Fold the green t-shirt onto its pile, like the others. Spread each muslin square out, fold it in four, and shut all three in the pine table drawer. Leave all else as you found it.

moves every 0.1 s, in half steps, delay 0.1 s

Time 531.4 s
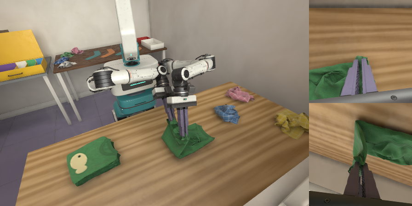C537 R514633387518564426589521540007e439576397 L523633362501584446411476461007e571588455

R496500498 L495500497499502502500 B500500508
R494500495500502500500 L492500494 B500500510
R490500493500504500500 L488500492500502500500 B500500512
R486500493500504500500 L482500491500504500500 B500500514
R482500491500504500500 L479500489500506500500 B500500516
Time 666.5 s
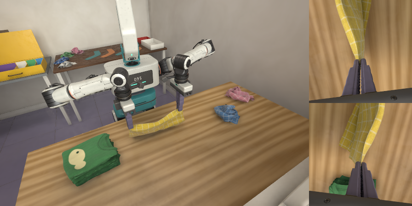C537 R462632379500600501541501409002e389586382 L525632408500600500459500591004e570571469

R500480496e502476510 L502480492
R501494498500502500500e500492504
hold
hold
hold
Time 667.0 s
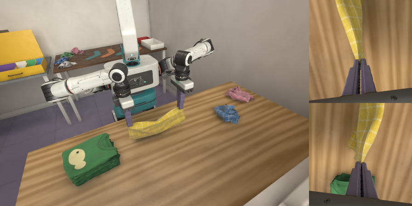C537 R462628378500600500540500408002e390580385 L526628406500600500460500592004e568570468

hold
hold
hold
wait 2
R502502505 L504502506
R503506513 L505504512
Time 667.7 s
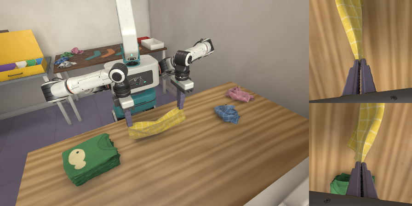C537 R462628378500600500540500408002e390580385 L526628406500600500460500592004e568570468

R504508518 L506504519
R505510521 L506506523e510496521
R507512522 L508510524
R508514524 L508512524
R508516524 L510514525
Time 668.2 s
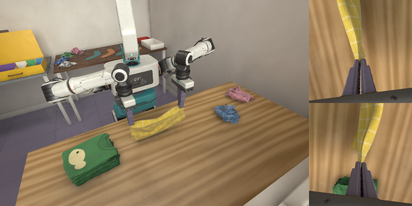C537 R463630383500600500540500408002e390580384 L527630411500600500460500592004e571570472

R508516524 L508514524
R509516522 L507514522
R508516520 L506514519
R506512514 L508514515
R504510511 L505512512
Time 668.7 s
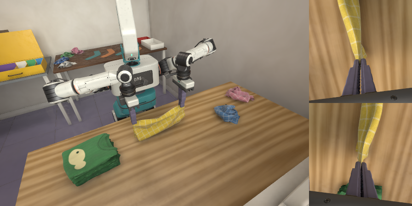C537 R465634388500600500540500408002e392581384 L529634417500600500460500592004e575572477

hold
hold
hold
hold
hold
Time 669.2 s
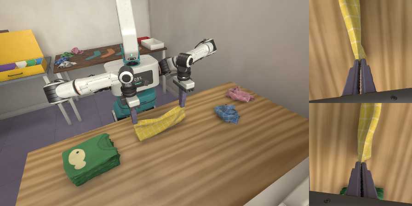C537 R466636390500600500540500408002e392581384 L530636419500600500460500592004e576573478

hold
hold
R503502499 L502502501
R509508500 L508510502
R516516499 L514518498
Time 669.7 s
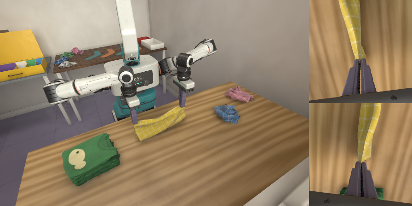C537 R466636390500600500540500408002e392581384 L530636419500600500460500592004e576573478

R521522495 L518524496
R519524489 L518528491
R515526483 L516530486
R515530479 L517532480
R517532475 L516532477
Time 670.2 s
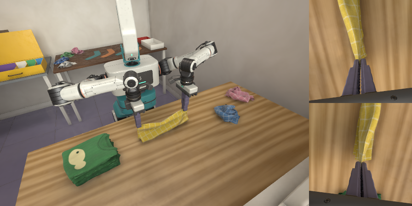C537 R470642388499600500540501408002e396584382 L535642417500600500460500592004e578577478

R516532472 L516532472498500499500
R514532469 L514532471e497508483
R513532471 L515534470e496508482
R514532471 L514534469
R514532471 L514532471
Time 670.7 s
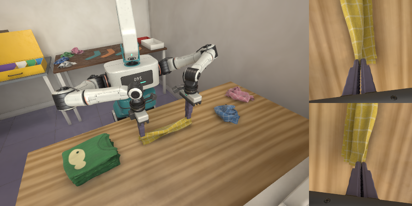C537 R474651380500600501540501408002e400589380 L539651410500600500460500591004e578580474

R512530472 L514530471
R511528474 L512528472
R510528476 L510528476
R511526479 L509526478
R510522480 L508522479
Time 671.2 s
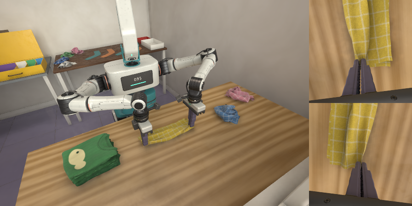C537 R478659373500600501540501408002e403593379 L542660402500600500460500592004e577585469

R506518483 L509518482
R503510490 L505512489
R501504498
hold
R500500500
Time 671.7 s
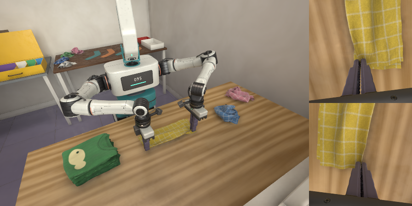C537 R479663370500600500540500408002e405595379 L544664398500600500460500592004e576587466

hold
hold
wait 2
L502498496500500500510
L503498495500500500526
L505498491
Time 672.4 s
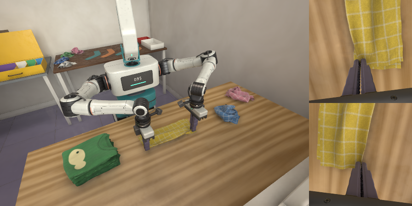C537 R479663370500600500540500408002e405595379 L544663398500600500460500592004e576587466

R500498500 L504494488500500500536
R501490503 L503488490
R500478504e503482504 L502482496
R501462507 L500470504
R504450509 L499464511
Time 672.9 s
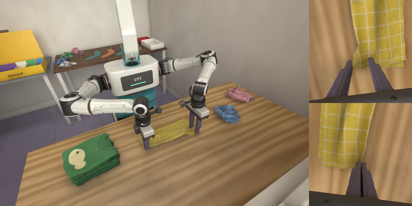C537 R479661370500600500540500408002e405594379 L545661396500600500460500591040e575586465

R506444505 L500468513
R506444501 L499474515
R507450495 L498478517
R508462488 L497478519
R511482474 L498480521e503486517
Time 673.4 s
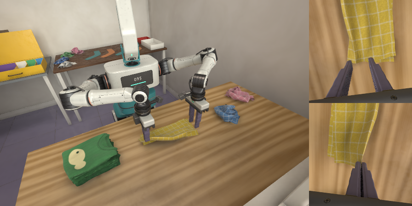C537 R481646371500600500540500408002e407587381 L545653400500600499460501591040e576583468

R514502460 L497484523e503486517
R514518451 L495490524
R515526449 L495496527
R514536455 L495498527
R513542462 L495500527
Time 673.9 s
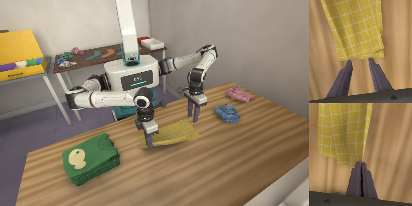C537 R484647360499600501540501408002e413589381 L544649406500600499460501591040e578581474

R510546467 L494502526
R509544473 L494504526
R507542477 L492506525
R506536483 L494508521
R503522490 L495504513
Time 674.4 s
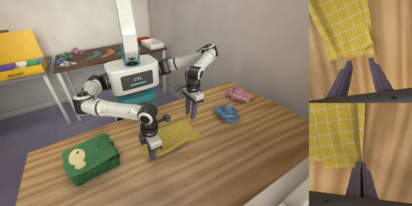C537 R487659352499600501540501408002e418595380 L542650414500600499460501591040e580581479

R502506496
L500500500
hold
hold
hold
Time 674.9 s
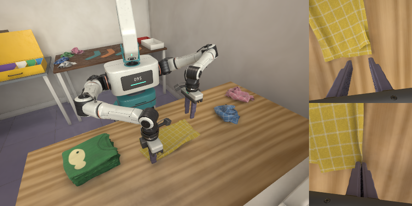C537 R488662351500600500540500408002e419597380 L542651415500600500460500591040e581582480

R501500498500500500512 L499502502
R502500496500500500528 L497504501
R503498495 L497506501500502500500
R501496494500500500538 L497508501
R501486498 L497508501500502500500
R501476503 L495510502500504500500
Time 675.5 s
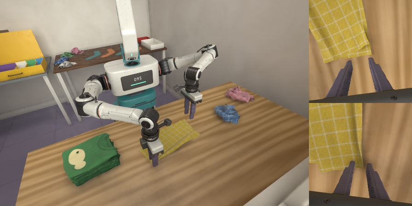C537 R488661350500600500540500408039e419597380 L541652415500600500461500592040e581582479

R496470512 L495512502
R492470521 L495512502500504500500
R486474529 L496514503
R482480536 L497514501500504500500
R480490544500498500500 L497516501
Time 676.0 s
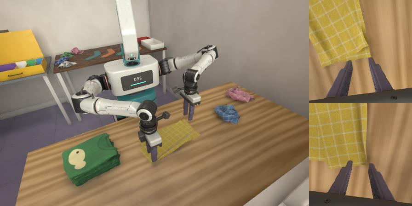C537 R486654354500600500540500408040e416593380 L540655416500600500463500593040e581583479

R479498550 L496516500500504500500
R476502555502498501500e464490500 L497516501
R474504561502496501500e463490502 L499516502500502500500e499500497
R471506562 L499518502
R473508558502498501500 L498516499
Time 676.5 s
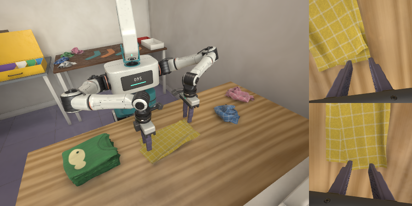C537 R481653366500600499542500409040e406590380 L539659416500600500466500594040e581584478

R476516557502498501500 L500518500
R477524554 L500516500
R482532540 L500514500
R489538526 L500512500
R494540512 L500512500
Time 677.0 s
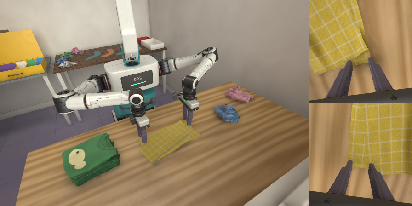C537 R474658382500600499543500410040e399592380 L539664416500600500466500594040e582586477

R498536504 L498508499
R500520500 L498504499
hold
L499504502
hold
R500504500500500500496 L500504500502500501495
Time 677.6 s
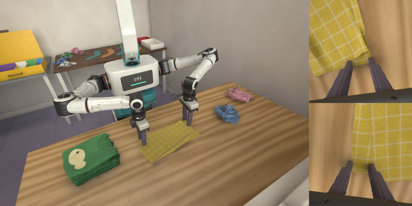C537 R473665384500600500543500410040e398595379 L539665416500600499466501594040e582587477

R501504498 L501504498
R503504495502500501490 L502504496502500501490
R503504495 L502504496
R503504495500498500490 L502504496500500500497
R500504496 L503504495
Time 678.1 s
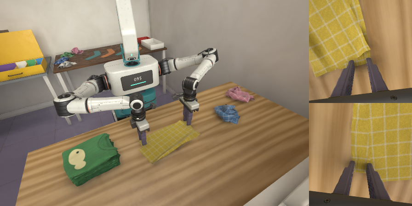C537 R473665383500600500543500410030e398595379 L539665415500600500466500594030e582587477

R500504496502500501495 L503504495503500499495
R503504495 L503504495
R503504495500500500496 L504504497500500500496
R503504495 L504504496
R501504494502500501495 L504504496500500500495
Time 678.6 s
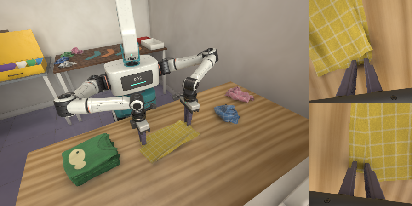C537 R474665382500600500543500410018e399595379 L540665414500600500466500594018e581587476

R502504492 L503504495
R501504494499500502494 L503504495503500499494
R504504493499500502494 L504504493503500499494
R504504493500500500495 L504504493500500500495
R502504492
